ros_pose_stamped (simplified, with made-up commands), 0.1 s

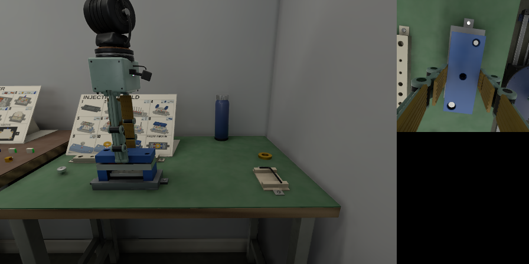R 618 -293 889, -1 0 -100, -100 2 1, 57. Base. Camera 97 -494 1089, 96 -1 -28, -1 -100 -1
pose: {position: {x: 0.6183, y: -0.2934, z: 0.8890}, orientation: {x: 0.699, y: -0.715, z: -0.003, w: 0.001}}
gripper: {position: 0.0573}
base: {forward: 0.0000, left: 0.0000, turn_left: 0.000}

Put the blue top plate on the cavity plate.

pose: {position: {x: 0.6182, y: -0.2933, z: 0.8886}, orientation: {x: 0.699, y: -0.715, z: -0.003, w: 0.001}}
gripper: {position: 0.0527}
